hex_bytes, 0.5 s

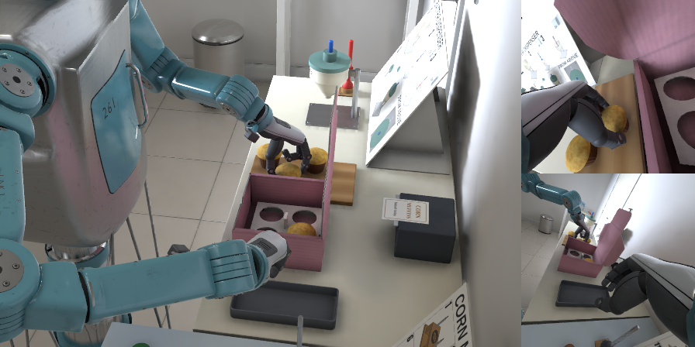R -2 795 828, -4 94 33, 62 -23 75, 25, tips 15 26 125, 21 67 125, 4 67 126. L 62 915 1282, 3 100 -8, -94 0 -35, 36, tips 15 -10 125, 15 -79 126, 6 -44 74. Base. Camera 1785, 0 58 81, 100 0 0

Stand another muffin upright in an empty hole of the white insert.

800800800800800800BC080080080080080080080080080083E81B69A800800800CC07FD7C37F37FE8387F58008007C1800800800
